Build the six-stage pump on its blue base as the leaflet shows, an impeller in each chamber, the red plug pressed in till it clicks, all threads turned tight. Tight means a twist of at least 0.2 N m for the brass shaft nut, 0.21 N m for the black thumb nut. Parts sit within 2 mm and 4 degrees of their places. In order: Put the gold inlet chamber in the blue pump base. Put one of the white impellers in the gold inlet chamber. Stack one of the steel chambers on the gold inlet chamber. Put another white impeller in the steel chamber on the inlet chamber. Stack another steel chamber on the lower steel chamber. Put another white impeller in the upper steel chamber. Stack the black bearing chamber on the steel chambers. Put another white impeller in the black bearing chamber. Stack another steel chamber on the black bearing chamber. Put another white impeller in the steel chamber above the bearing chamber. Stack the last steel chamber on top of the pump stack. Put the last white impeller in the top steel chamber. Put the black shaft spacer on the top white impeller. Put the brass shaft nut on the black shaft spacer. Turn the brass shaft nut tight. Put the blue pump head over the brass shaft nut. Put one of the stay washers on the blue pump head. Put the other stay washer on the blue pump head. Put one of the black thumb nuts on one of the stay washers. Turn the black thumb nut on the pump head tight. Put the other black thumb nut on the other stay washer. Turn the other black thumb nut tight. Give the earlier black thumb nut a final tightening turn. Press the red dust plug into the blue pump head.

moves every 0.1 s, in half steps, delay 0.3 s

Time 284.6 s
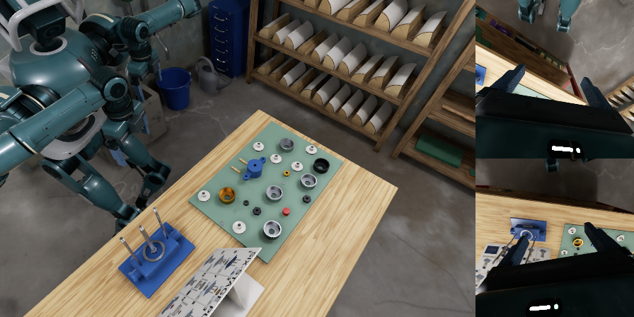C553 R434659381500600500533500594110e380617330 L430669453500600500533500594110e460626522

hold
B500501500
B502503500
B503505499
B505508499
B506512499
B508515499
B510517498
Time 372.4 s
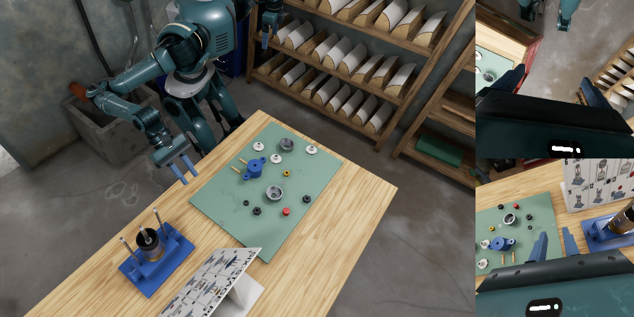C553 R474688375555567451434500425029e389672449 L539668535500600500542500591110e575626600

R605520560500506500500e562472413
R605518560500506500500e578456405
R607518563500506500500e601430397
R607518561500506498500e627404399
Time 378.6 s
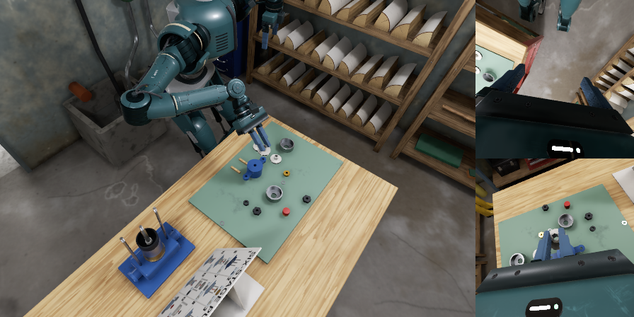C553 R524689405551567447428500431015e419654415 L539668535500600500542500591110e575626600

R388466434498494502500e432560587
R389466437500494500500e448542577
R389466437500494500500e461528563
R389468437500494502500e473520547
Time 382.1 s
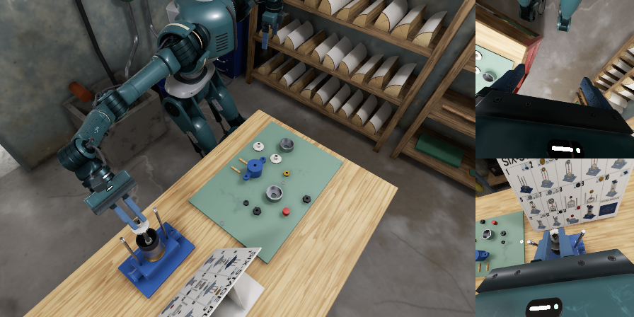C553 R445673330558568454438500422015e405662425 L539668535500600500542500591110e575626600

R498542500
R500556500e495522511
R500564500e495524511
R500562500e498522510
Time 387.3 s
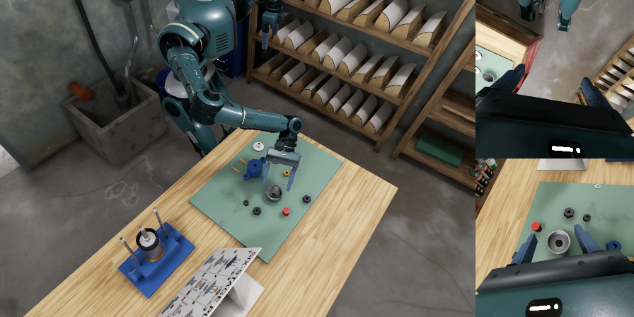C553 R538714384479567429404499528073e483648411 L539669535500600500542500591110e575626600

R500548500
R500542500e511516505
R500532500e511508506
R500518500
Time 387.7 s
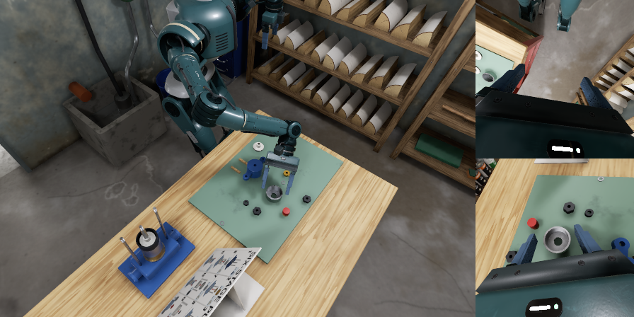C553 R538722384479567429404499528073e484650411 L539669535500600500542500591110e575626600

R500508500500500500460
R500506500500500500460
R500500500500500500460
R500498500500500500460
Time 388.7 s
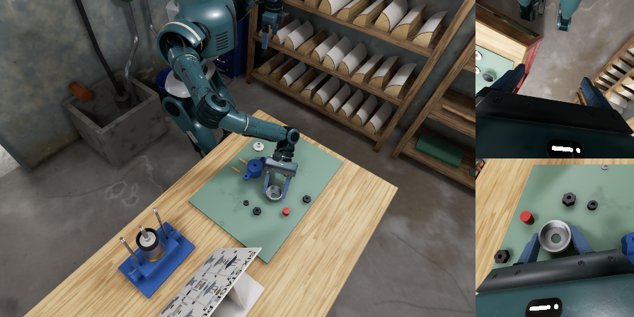C553 R538728384479567429404499528057e486653413 L539668535500600500542500591110e575625600

hold
R500484502
R500466502
R500436500
R492414498500498500500
R467408491500488500500
R437416480500476500500
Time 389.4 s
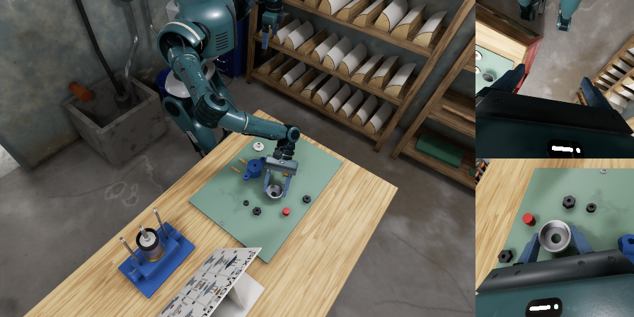C553 R538723384479567429404499528057e484650412 L539669535500600500542500591110e575625600

R412432472500468500500
R400446472500462500500
R395452473500460500500
R395452475498460500500
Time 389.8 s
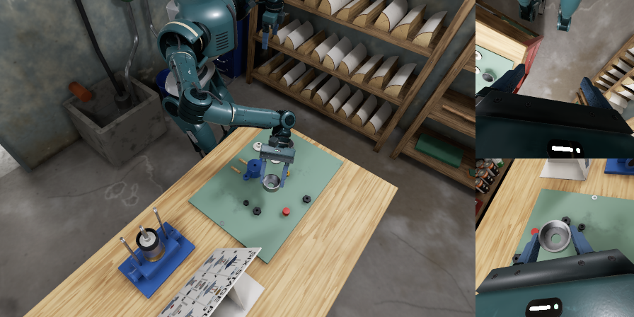C553 R532706382486567427402500519057e470643408 L539669535500600500542500591110e575625600

R395452475498462500500
R395452473500462502500e339572581
R397452473500462502500e362578596
R395452475500460500500e384568606
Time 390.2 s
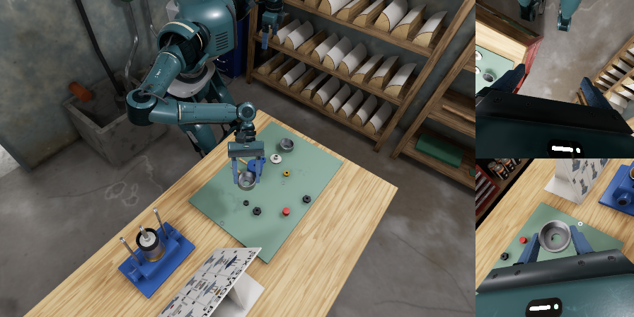C553 R507694376510567427401500486057e423651413 L539669535500600500542500591110e575625600

R393452474498460502500e407554604
R391452474498460502500
R395454473500462502500
R394454470500462502500e470516553
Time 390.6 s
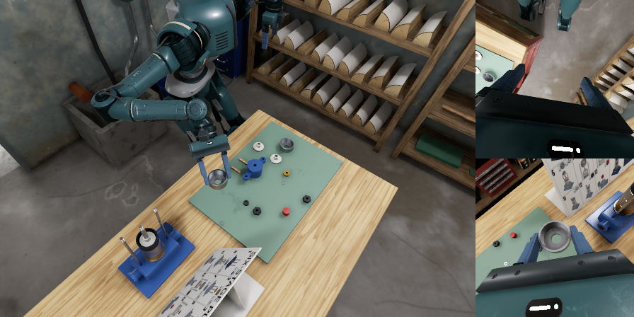C553 R485684371531568433409501458057e397665434 L539669535500600500542500591110e575625600

R396458463498466500500e488514528
R398464453498470500500e499506504
R402472442500476502500e508494483
R406478432500482502500e516484467
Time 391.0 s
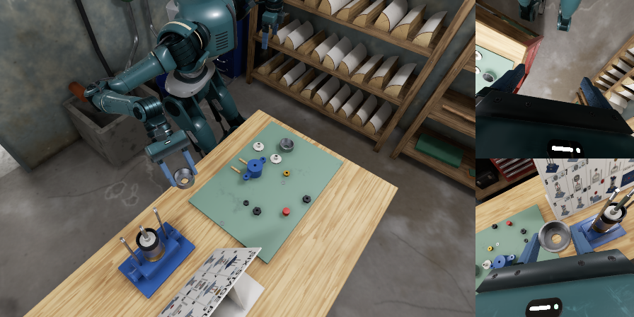C553 R466675366546568443422500437057e391668445 L539668535500600500542500591110e575625600

R416486426498488500500e522478458
R426492426498494500500e524474454
R449496444500498502500e522478464
R471500465
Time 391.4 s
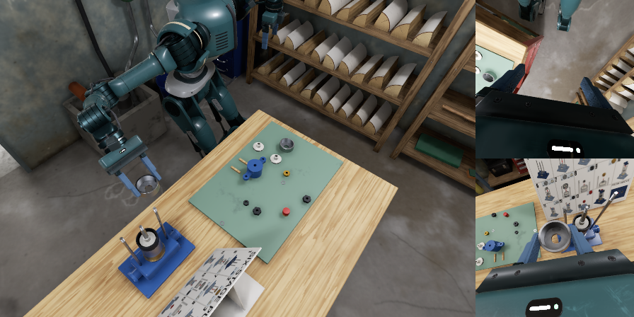C553 R444669353556567452435501424057e392667442 L539669535500600500542500591110e575625600

R487500483
R495500493
hold
hold
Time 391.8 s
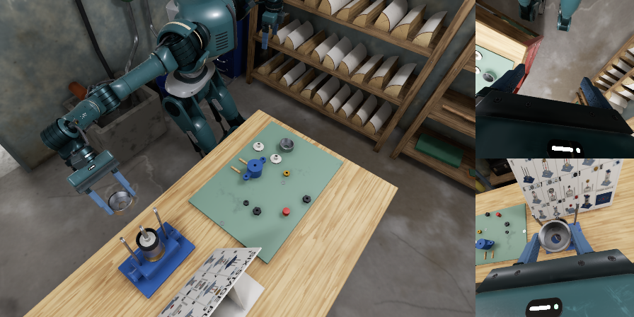C553 R432668341558567454437501422057e397663434 L539668535500600500542500591110e575625600

hold
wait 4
R510500492
R523500480
R545500465
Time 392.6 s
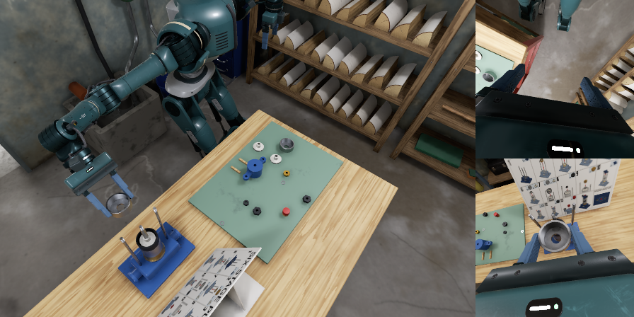C553 R432668340557568454437500422057e397662434 L539669535500600500542500591110e575625600

R557506453
R552526458
R537550471
R515568487e501520504
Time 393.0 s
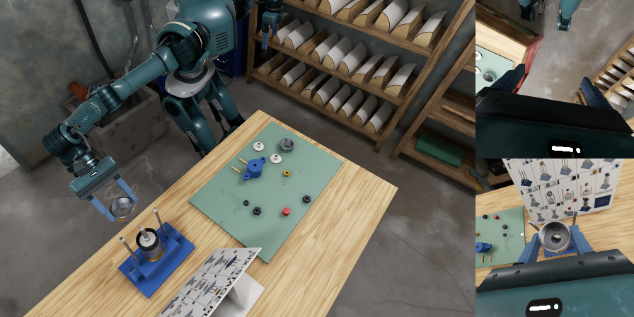C553 R438668335557568454437500422057e402659428 L538668535500600500542500591110e575625600

R505578497e496526509
R500564502e494522511
R498544502e496516507
R500528502
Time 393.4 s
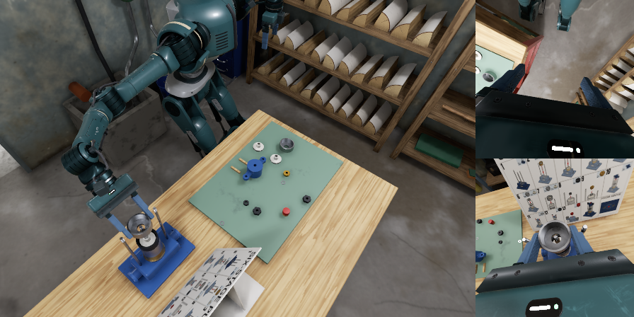C553 R445678330557568454437500422057e403660427 L539668535500600500542500591110e575625600

R498522500
R500518500
R500514500
R500508502
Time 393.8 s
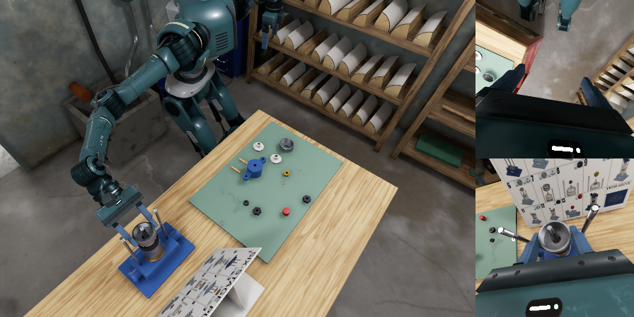C553 R445689330557567454437500422057e403664429 L539669535500600500542500591110e575625600

hold
hold
R500502500
hold
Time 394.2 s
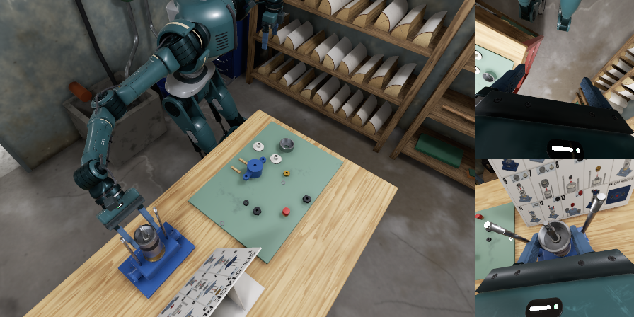C553 R445692330557567453437500422057e402665429 L539668535500600500542500591110e575625600

hold
R500502500500500500510
hold
hold
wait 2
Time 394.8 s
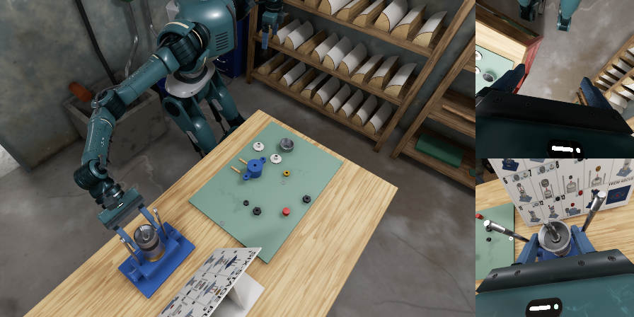C553 R445692330557567453437500422066e402665429 L539669535500600500542500591110e575625600

hold
R490488508
R478472518
R459452536
R455438554e467502538
R485444577e462514553
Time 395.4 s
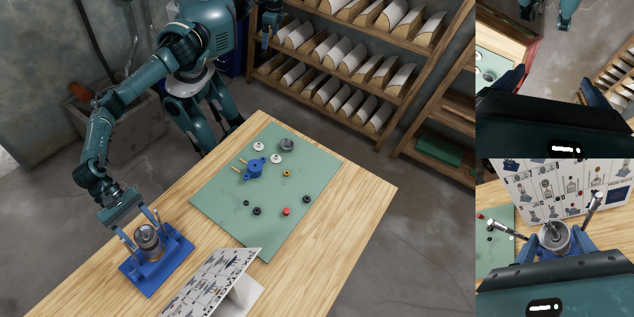C553 R444690331557567453437500422067e402665430 L539669535500600500542500591110e575625600

R526464596
R560484601
R581500598502502500463e471514555
R593514590502508500500e480514543
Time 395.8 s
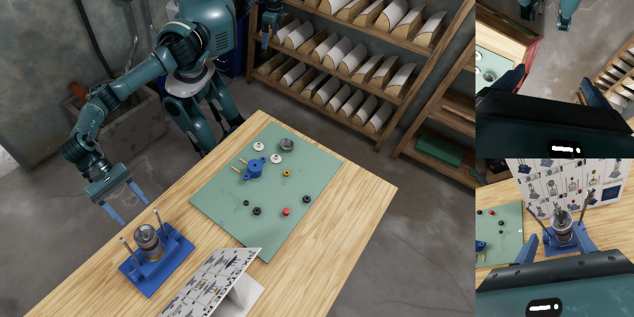C553 R439679344557567453437500422067e395666438 L538669535500600500542500591110e575625600

R598522583500514498500e487508532
R602528578500518498500e492500517
R602530574500520498500e503496495
R603532570500522498500e512498474
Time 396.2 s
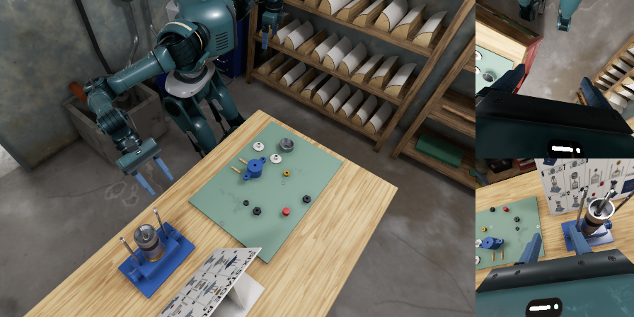C553 R455679364554568450433499426050e388669450 L539669535500600500542500591110e575625600

R604532568502522498500e526494448
R602532568502524500500e539488425
R602532568500524500500e562478403
R602532568500524498500e584462388
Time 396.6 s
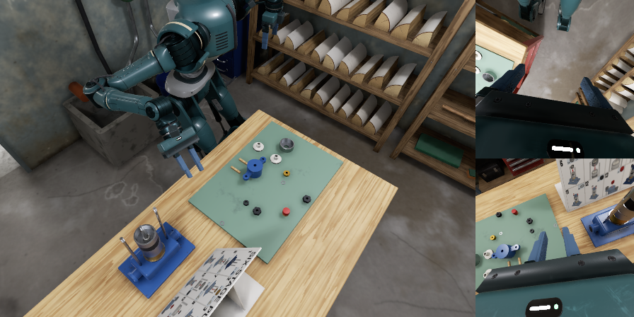C553 R477686380547567442423499437030e388669449 L539669535500600500542500591110e575625600

R600532567500524498500e614440376
R592528563500522500500e639424381
R586526558500520500500
R582526555502520498500
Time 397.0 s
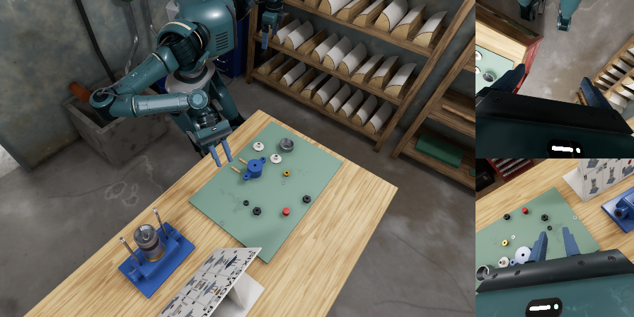C553 R501694396535567434412500453030e408660423 L539668535500600500542500591110e575625600

R582528557502520498500e688428456
R586526558502520500500
R592528563502520500500
R597532569500522500500
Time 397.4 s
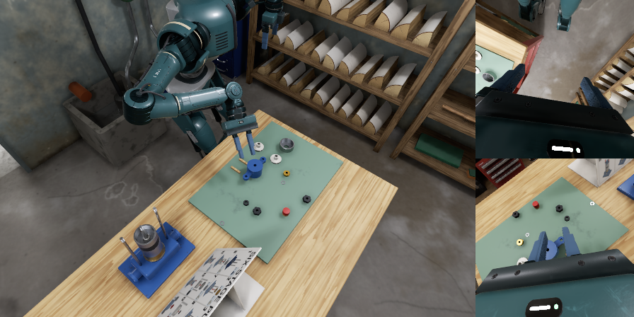C553 R519699408524567430406499467030e445642407 L539669535500600500542500591110e575625600

R592542565500520500500
R578548556500516498500
R546544535502510498500e573522532
R517536514
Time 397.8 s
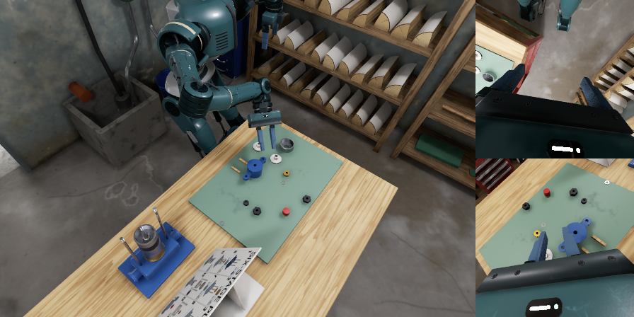C553 R538706421512567426402499482030e484641412 L539669535500600500542500591110e575625600

R503520503
R500508500
R500502500500500500500
hold
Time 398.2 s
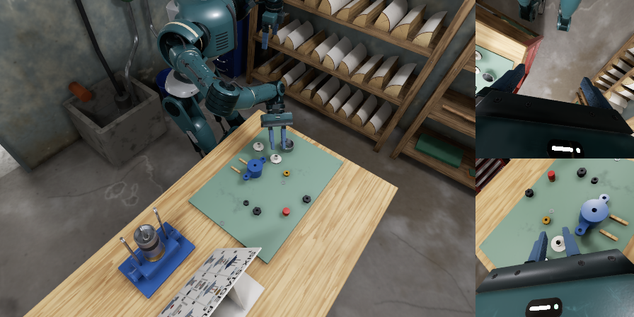C553 R544714426509567426401499487030e494644416 L539669535500600500542500591110e575625600

hold
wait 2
R500514500500496500500
R500528500500494500500
R500544498500492500500
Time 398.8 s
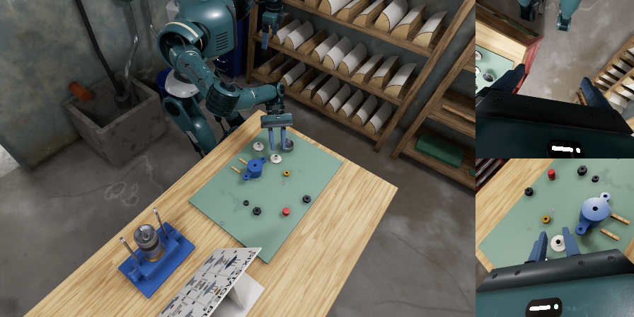C553 R544714426509567426401499487030e494645416 L539668535500600500542500591110e575625600

R502548498500492500500
R500544500
R500530502
R500516500
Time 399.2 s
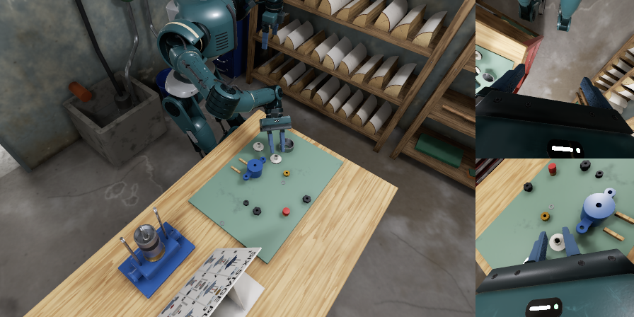C553 R544721425512567427402499483030e494649417 L539668535500600500542500591110e575625600

R502508500500498500497
hold
R500500502500500500497
hold
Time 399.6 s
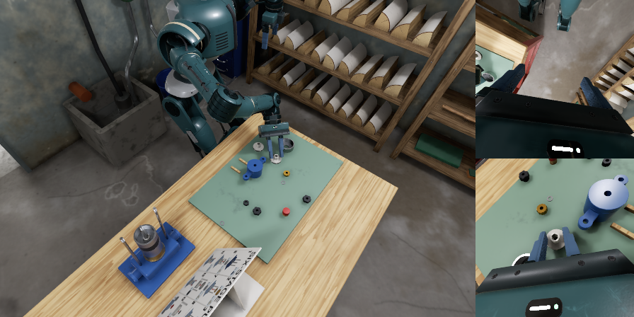C553 R544726425513567427402499482030e495651417 L539669535500600500542500591110e575625600

R500500500500500500497
hold
R500500500500500500497
hold
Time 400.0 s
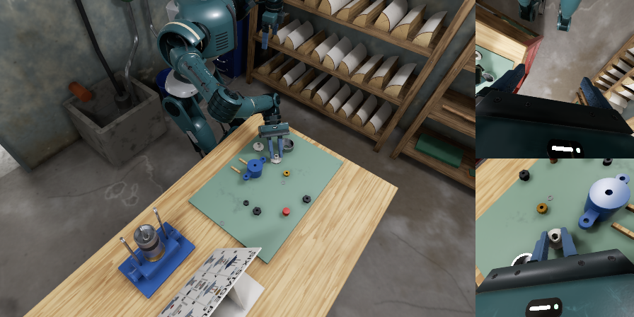C553 R545727426513567427402499481024e495652417 L539669535500600500542500591110e575625600

R500500500500500500497
hold
R500500500500500500497
hold
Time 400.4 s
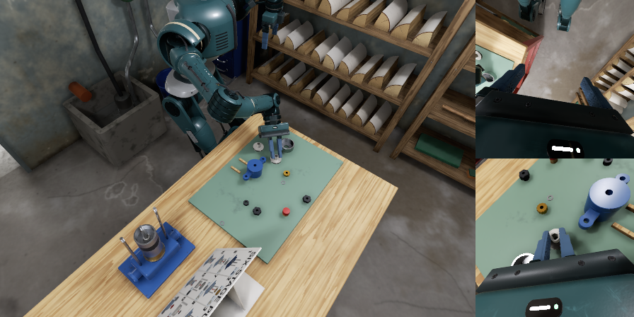C553 R545727426514567427402499481016e495652417 L539669535500600500542500591110e575625600

hold
hold
R500484500
R500464500e493476494
R498434498e484456490
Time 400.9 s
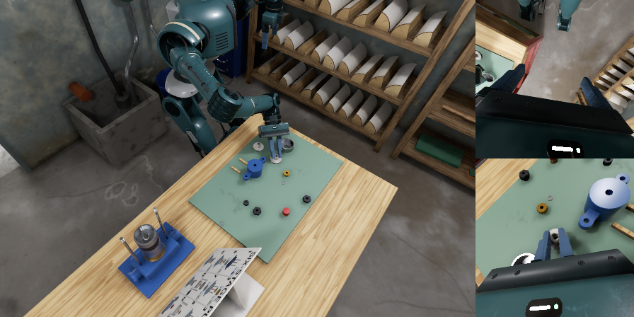C553 R545727426514567427402499481016e495652417 L539669535500600500542500591110e575625600

R492410492500498500500
R464408476500492500500
R434424455500488500500
R415440440500484500500
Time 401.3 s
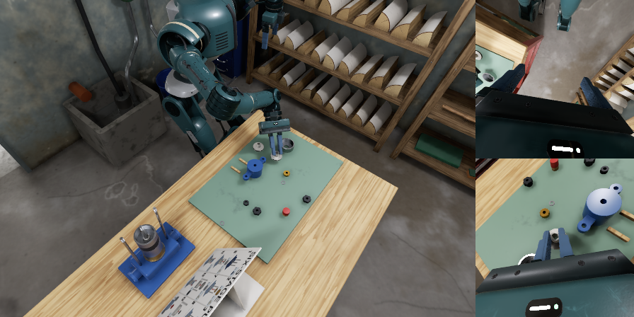C553 R544717425514567427402499481015e491644415 L539668535500600500542500591110e575625600

R406452434500480500500
R407460438500480500500
R413464442498482500500
R418466445498482500500
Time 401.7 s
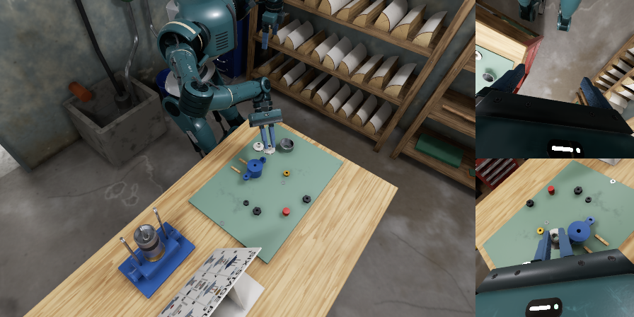C553 R530701416521568429404500470015e460639407 L539669535500600500542500591110e575625600

R418466445500482500500
R413464442500484500500e339570587
R407462438498482502500e356560605
R400460435498480502500e380554617
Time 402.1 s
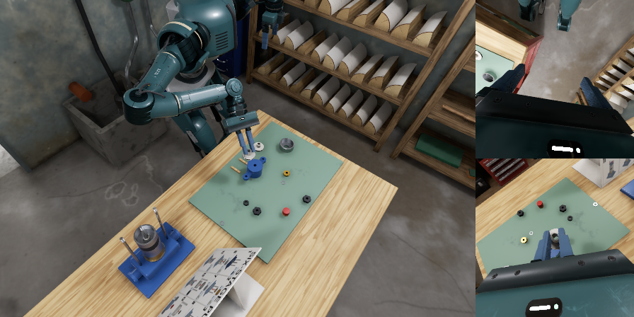C553 R514694405531567433409500459015e430648410 L539669535500600500542500591110e575625600

R400458433500480500500e408548611
R402458433500480500500e434532594
R402458435498478502500e457520574
R402458435498478502500e472512553
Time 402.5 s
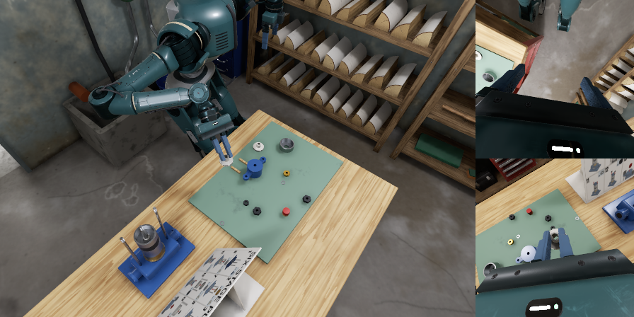C553 R492685391541568439417501445015e395664437 L539669535500600500542500591110e575625600

R400460433498480500500e487508532
R403464431500482500500e495504511
R403466427500482502500e501498496
R406470424500484502500e511496476
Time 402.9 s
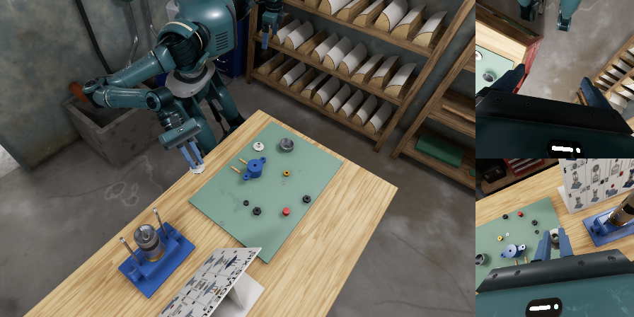C553 R474677378549567445425500434015e389667448 L539669535500600500542500591110e575625600

R409478419498488502500
R413484413498492500500
R419490412500496502500
R431496421500498502500e529478451
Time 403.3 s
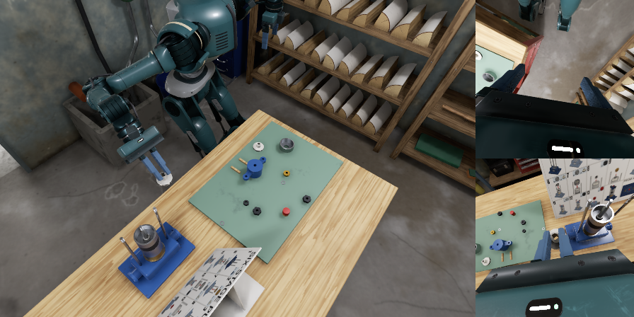C553 R453670363556567451434501425015e389667447 L539668535500600499542500591110e575625600

R453500445
R474502468
R489500485
R495500493
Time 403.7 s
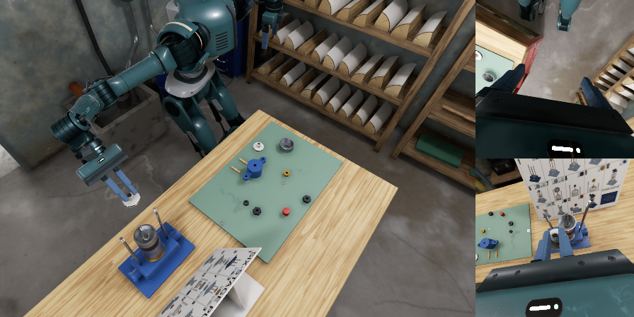C553 R435667345558567454438501422015e394662437 L539669535500600499542500591110e575625600

hold
hold
hold
hold
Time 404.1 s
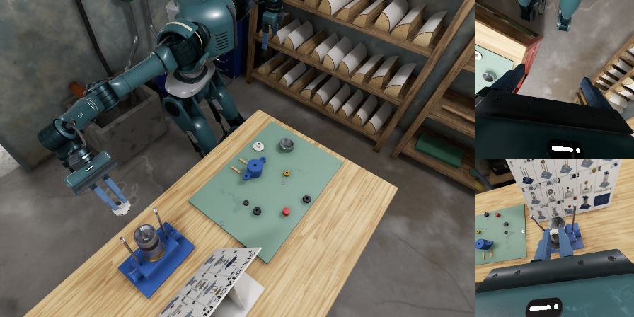C553 R432667340558567454437500422015e396661434 L539669535500600500542500591110e575625600

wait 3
R512500490
R527500479
R547502463500498500500
R557504453
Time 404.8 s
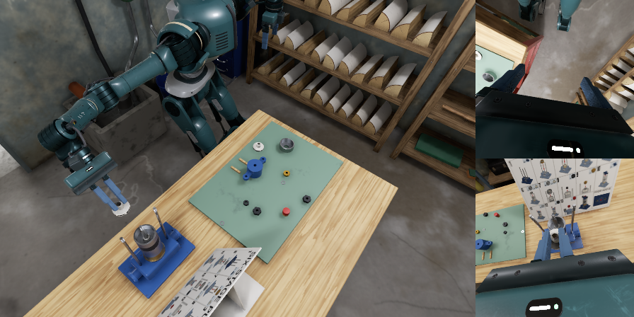C553 R432667340557567453437500422015e396661434 L539668535500600500542500591110e575625600

R552508460
R532510474
R515516489
R505520497e503510497
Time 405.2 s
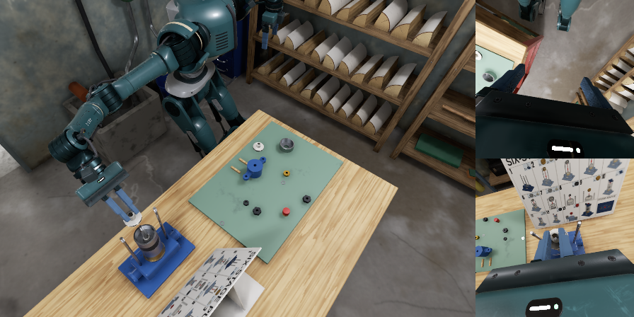C553 R443668331558567454438500421015e403657427 L539669535500600500542500591110e575625600

R500524498
R500524500
R498524502
R500524500
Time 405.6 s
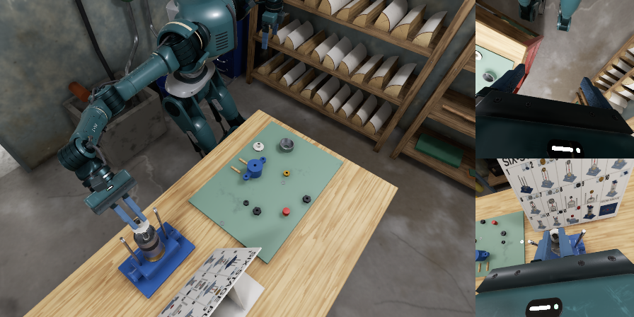C553 R445672330558567454438500422015e404657426 L539668535500600500542500591110e575625600

R500530500
R500534500
R500540500
R500544500
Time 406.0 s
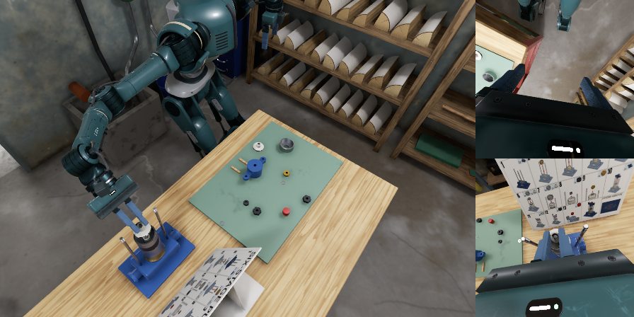C553 R445678330558567454438500422016e403659427 L539669535500600500542500591110e575625600

R500536500
R500522500
R500510500
R500504500
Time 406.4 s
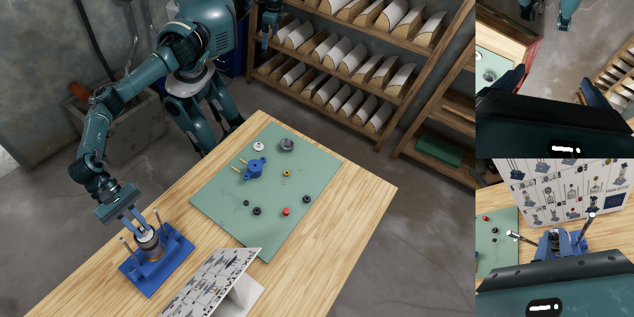C553 R445687330558567454438500422015e402661428 L539669535500600500542500591110e575625600

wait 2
R500504500502498500509
hold
R500502500500500500500
hold
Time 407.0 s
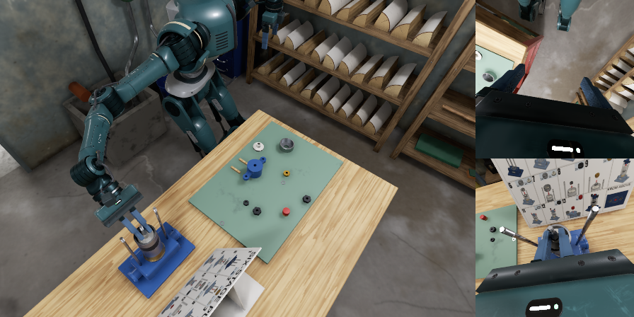C553 R445688330558567454438500422015e402662428 L539669535500600500542500591110e575625600

hold
hold
hold
R490490508e497508503
